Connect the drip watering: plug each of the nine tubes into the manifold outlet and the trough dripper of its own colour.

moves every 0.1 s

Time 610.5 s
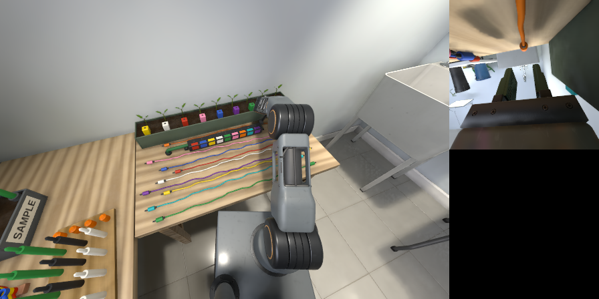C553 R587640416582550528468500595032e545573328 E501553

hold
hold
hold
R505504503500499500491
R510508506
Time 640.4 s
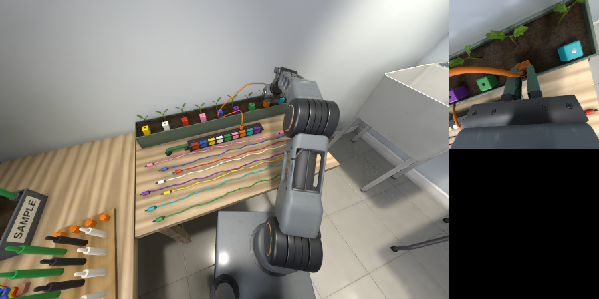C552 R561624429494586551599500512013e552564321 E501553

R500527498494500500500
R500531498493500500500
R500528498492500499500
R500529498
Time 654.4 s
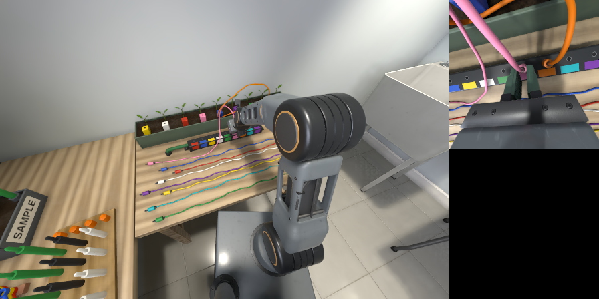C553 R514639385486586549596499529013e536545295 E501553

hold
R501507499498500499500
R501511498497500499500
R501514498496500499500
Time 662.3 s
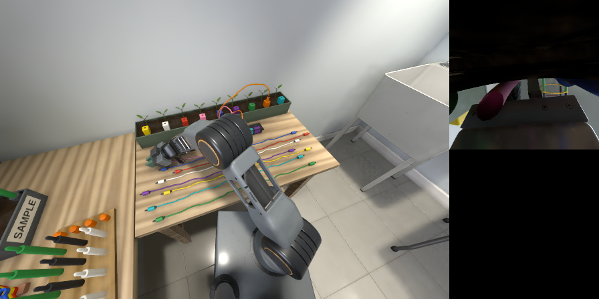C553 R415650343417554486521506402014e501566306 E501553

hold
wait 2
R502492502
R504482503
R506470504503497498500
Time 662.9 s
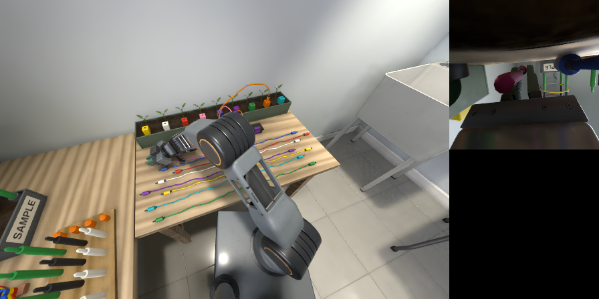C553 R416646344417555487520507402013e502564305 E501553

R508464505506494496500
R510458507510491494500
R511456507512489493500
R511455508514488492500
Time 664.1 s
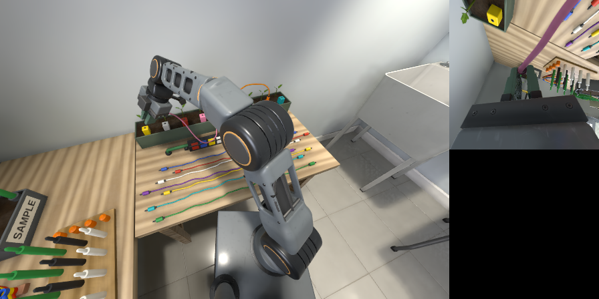C553 R432594357444583491567538436013e515551297 E501553

R522466521514488492500
R524471524514488492500
R526476526514488492500
R528481528514488492500
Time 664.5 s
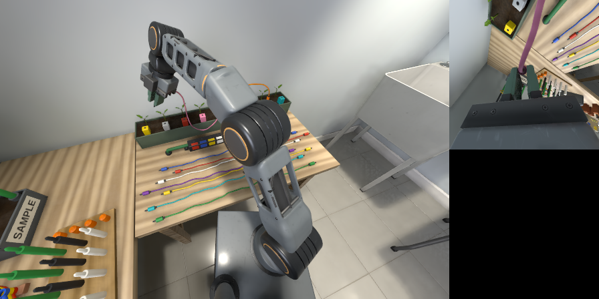C553 R441583365454589498579540454013e515553300 E501553

R528487531514488492500
R528492532514489493500
R529497532514489493500
R530501532514488492500
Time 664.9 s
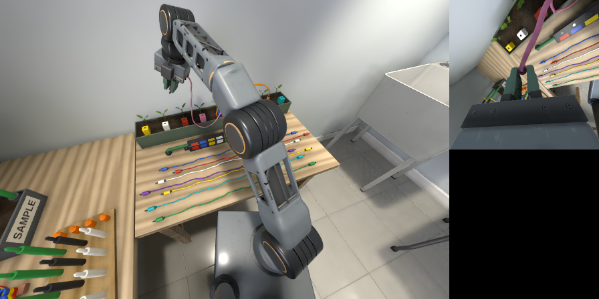C553 R454578380464593511590537479013e516557306 E501553

R529503531514488492500
R529506531514489492500
R530509530514489492500
R529516527514488492500
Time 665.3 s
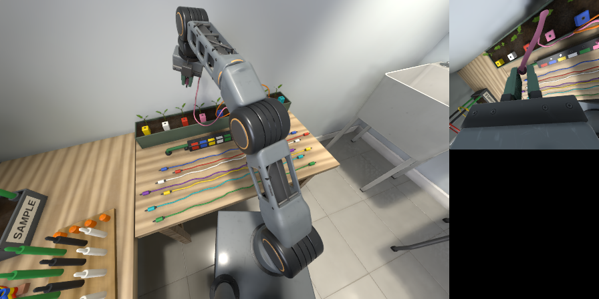C553 R467580392472593524596528502013e519557309 E501553

R526522522514488492500
R519531511514489492500
R511540501514489492500
R504544494514488492500
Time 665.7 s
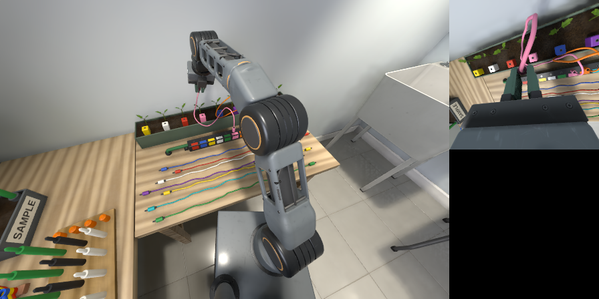C553 R475593398477590538596515523013e523552303 E501553

R502545492513488493500
R501541494511490494500
R501537495509493495500
R500529497
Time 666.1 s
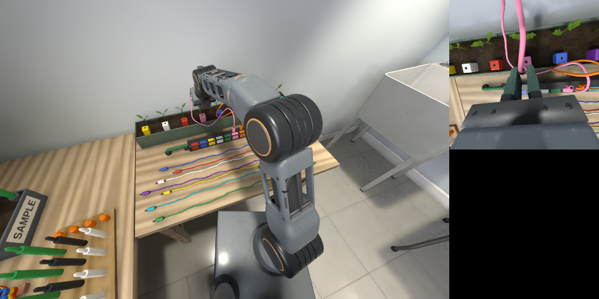C553 R476610395479585549592501538013e525548298 E501553

R500522499501499499500
R501513500
hold
hold
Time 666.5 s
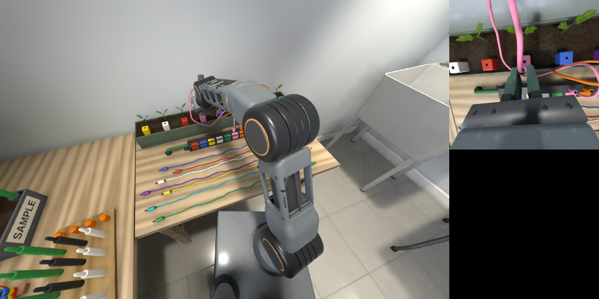C553 R476616395479584550592500539013e524549299 E501553

hold
hold
R498507505501500500500
R496514509
R497515508501500500500
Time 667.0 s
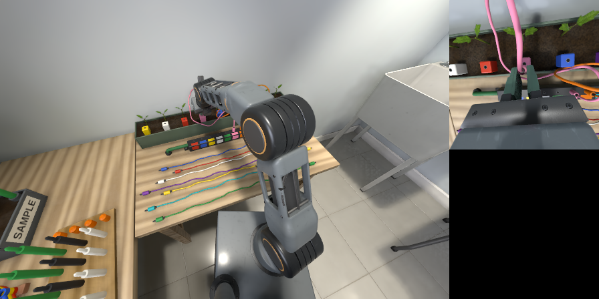C553 R475619397479584550592499539013e523550301 E501553

R498510504
R499506502
R499506502
R500506501
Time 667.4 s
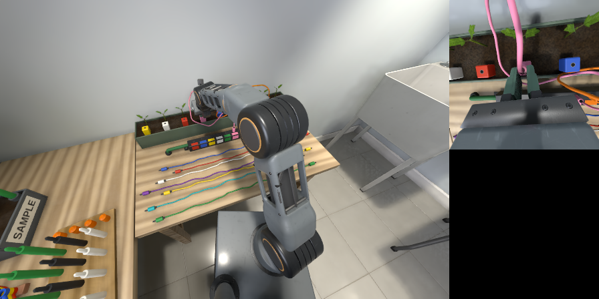C553 R474622398479584551592499539013e522552302 E501553

R501506500
R501506500
hold
R500505500499500500500
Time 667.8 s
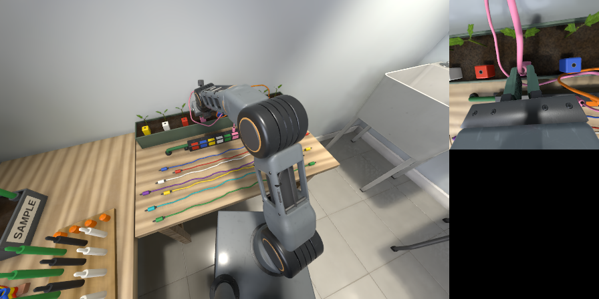C553 R474623398479583552592499539013e522552303 E501553

hold
hold
R500509499498500499500
R501514499497500498500
R501518499496500498500
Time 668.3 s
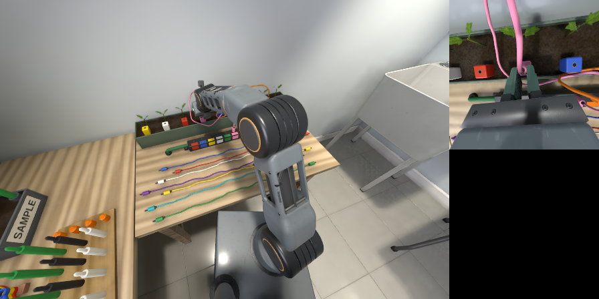C553 R474624398479583551592499539013e522552303 E501553

R500519499
R500524499495500498500
R501527499494500497500
R501528499493500497500
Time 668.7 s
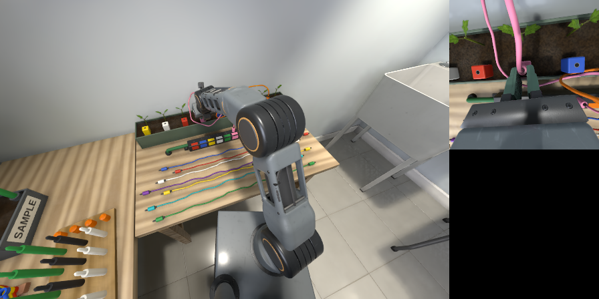C552 R474626399479583551592499539014e521553304 E501553

R501525499
hold
hold
R501517499495500498500
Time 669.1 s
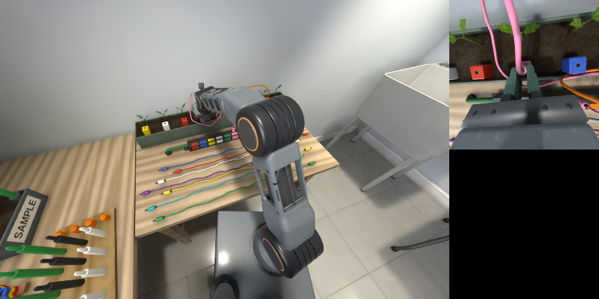C552 R474626399479583551592500539013e521553305 E501553

R501509499497500498500
R501503499499500499500
R500497499500500499500
R500496500
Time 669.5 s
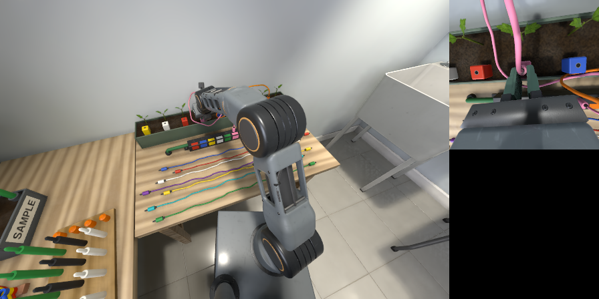C553 R475626398479583551592500539013e522552303 E501553

R500496500500500500500
hold
hold
R500496499501500500519
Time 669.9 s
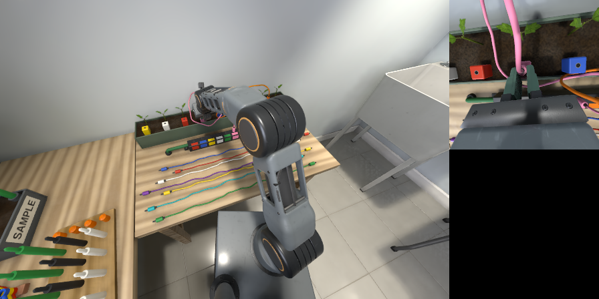C553 R475626398479584550592499539013e522552303 E501553

hold
hold
R501497499
hold
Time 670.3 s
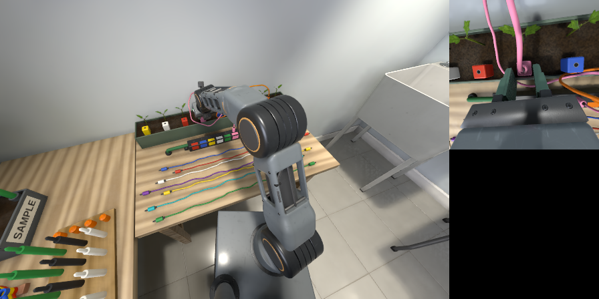C553 R475625398479583551592499539032e522552303 E501553

hold
R501500499
R502495496
R504490491
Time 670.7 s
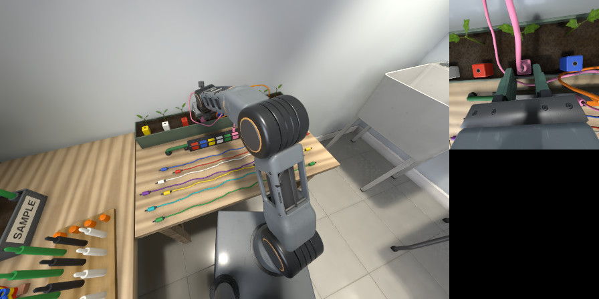C553 R475624397479583551592499539032e522552302 E501553

R505484485498502501500
R507480481495504502500
R508477478491506504500
R508476476487509506500
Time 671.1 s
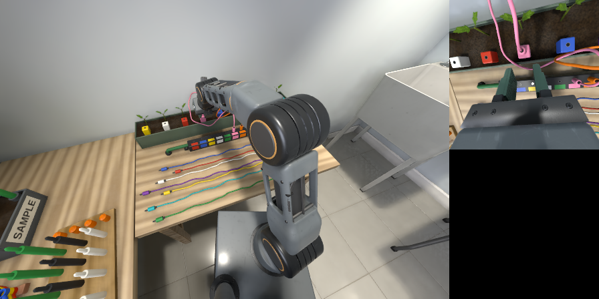C553 R478615389479587545594506533032e526547296 E501553

R508475474485511507500
R508476474485511506500
R507477473484511506500
R504479471484512507500
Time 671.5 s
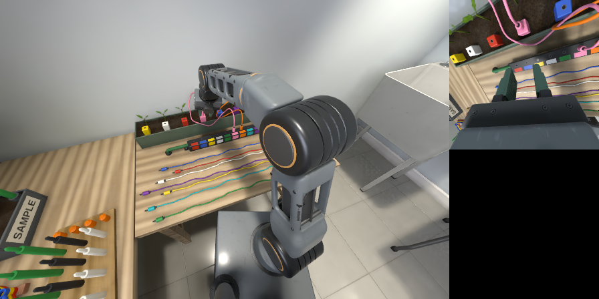C553 R481605378476593529597520514032e530544289 E501553

R498483469484512507500
R492488468484511507500
R485495469485511507500
R480498470485511507500
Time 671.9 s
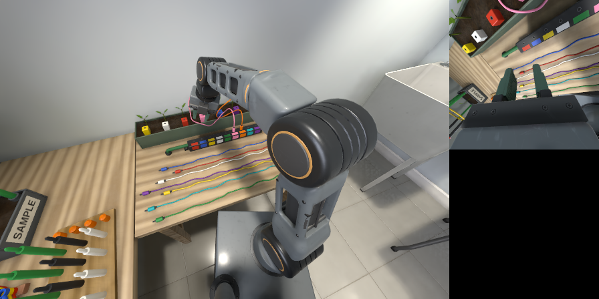C553 R477601365470594514595531492032e531542285 E501553

R477501472484511506500
R476504475484511506500
R475506476484511507500
R475507476485511507500
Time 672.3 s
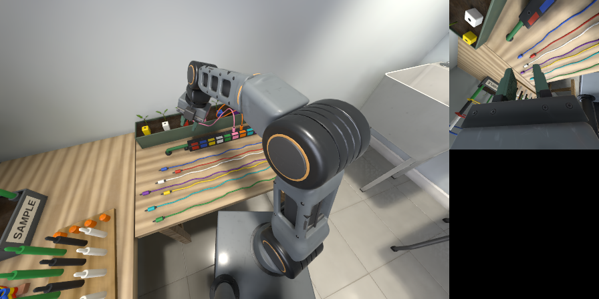C553 R466602354462593498588536470032e530542284 E501553

R475508478485511507500
R475510479485511507500
R476513481485511507500
R477516483485511507500
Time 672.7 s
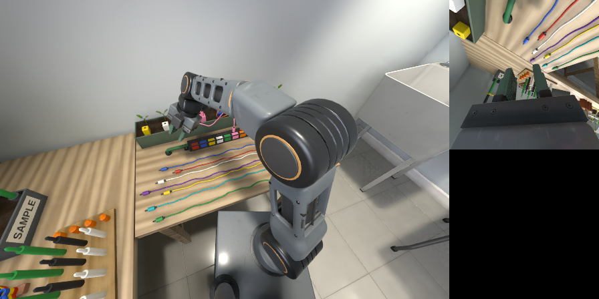C553 R456607346452587486578535449032e527543285 E501553

R478519484485511507500
R479521486485511507500
R481523488485512507500
R483525490485511507500
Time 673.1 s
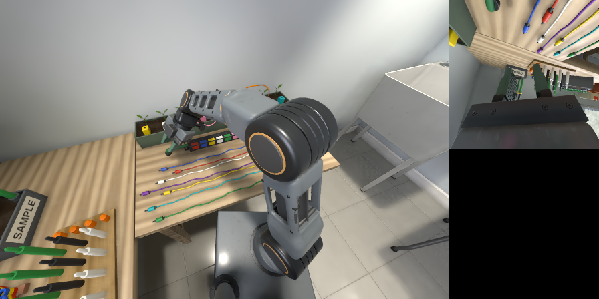C553 R448616340441577477565529429032e524544288 E501553

R485527491485511507500
R487529493485511507500
R489529495485511507500
R490530497485511507500
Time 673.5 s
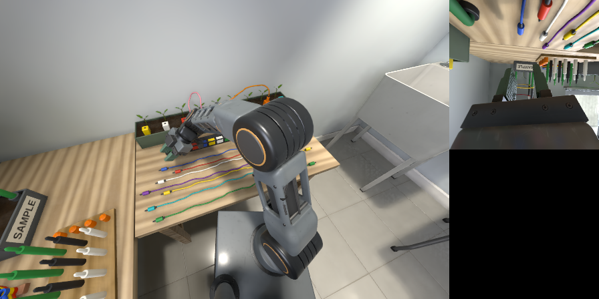C553 R442628337429565471550517415032e520548294 E501553

R492528499485511507500
R494525500486511507500
R496520500487510506500
R497515501489508505500
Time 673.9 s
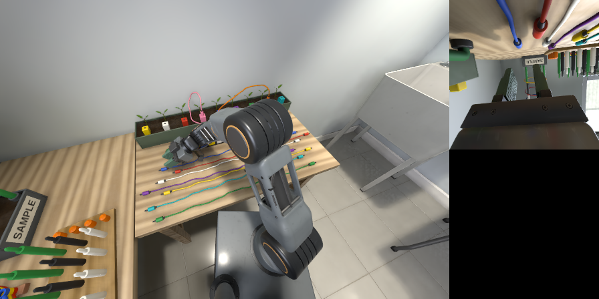C553 R440638337420552471536503407032e516553301 E501553

R499509501494505503500
R500503501498502501500
hold
hold
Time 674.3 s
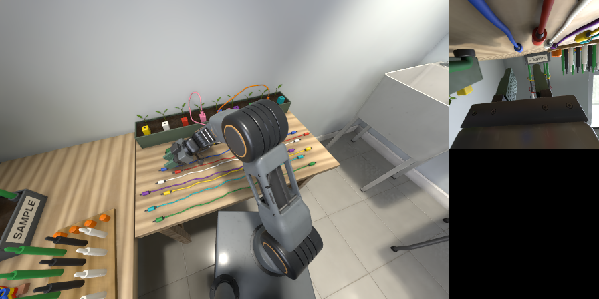C553 R439640337418550472533500405032e515555303 E501553

R494504498500500500491
R488508497
R486512497
R488514498
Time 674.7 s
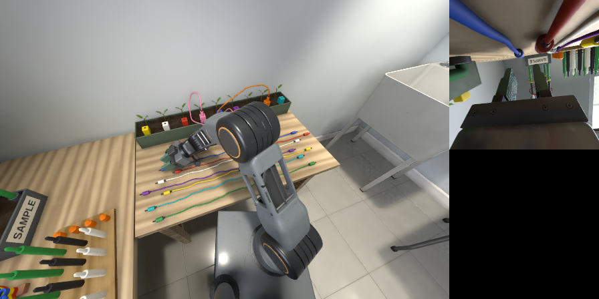C553 R435643336418550472533500405029e512557304 E501553

R492515499
R495515499500500499500
R498512499
R499510499
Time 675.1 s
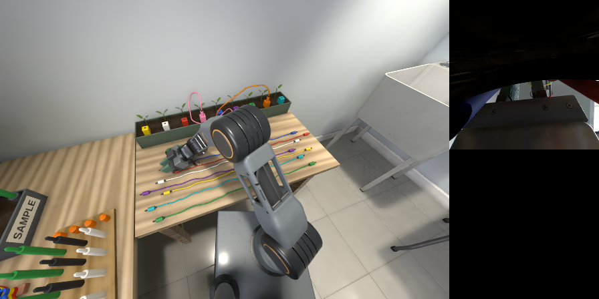C553 R433649336418550472533500405023e509560306 E501553

R500505500
hold
hold
R500502500500500500477
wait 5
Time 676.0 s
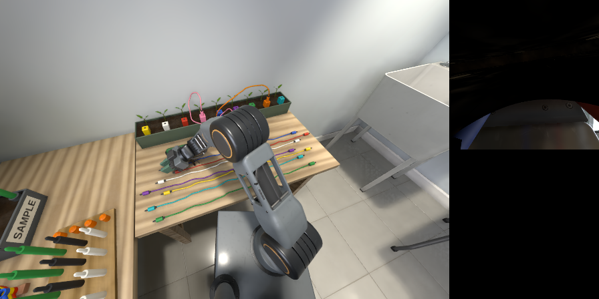C553 R433650336418550471533499406018e508561307 E501553

hold
R500502501501500500500
hold
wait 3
R500495501
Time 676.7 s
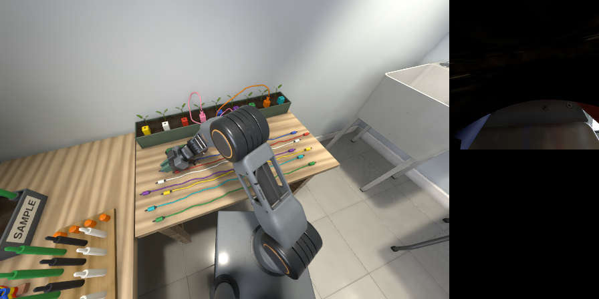C553 R433650336418550471533500406013e509561307 E501553

R500487501501500499500
R500476501504497498500
R501470501507494497500
R502466501510492496500
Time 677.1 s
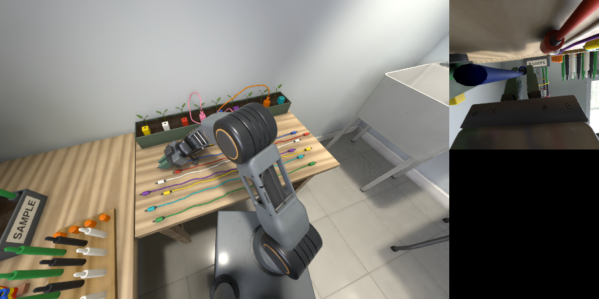C553 R433641336421554471537504407013e511556303 E501553

R503464502513490495500
R505464502514489494500
R507463504514488493500
R509464504514488493500
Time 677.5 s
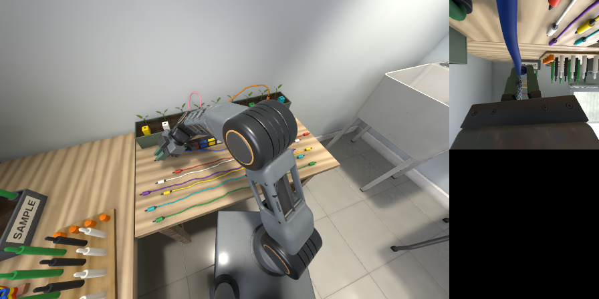C553 R435626337430565471551517416013e516550296 E501553

R511465505515488494500
R514468505515488494500
R517470506514489494500
R521473507514489494500
